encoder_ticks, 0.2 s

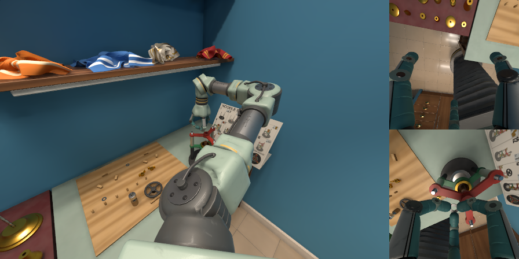R joints 68 128 -75 89 -110 106 -61, 63 -718 243, 0 0 -100, -98 18 0, 13, tips 0 -15 133, 13 7 132, -13 8 132. L joints 111 9 -89 90 -108 116 -46, 451 -29 325, 0 0 -100, 0 -100 0, 142, tips 0 82 147, 71 -41 147, -71 -41 147. Torso joints 378. Base. Head -84 32. Camera 32 -92 635, 9 -84 -53, -99 -10 0
2817,3501,1198,3057,798,3254,1357,13,0,-15,133,13,7,132,-13,8,132,3306,2150,1038,3070,818,3364,1519,142,0,82,147,71,-41,147,-71,-41,147,378,0,0,2048,1092,2413

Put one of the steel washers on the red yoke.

2775,3483,1183,2868,829,3259,1070,0,0,1,120,-8,-4,114,6,-4,114,3306,2149,1037,3070,818,3363,1519,142,0,82,147,71,-41,147,-71,-41,147,379,0,0,2048,1093,2413
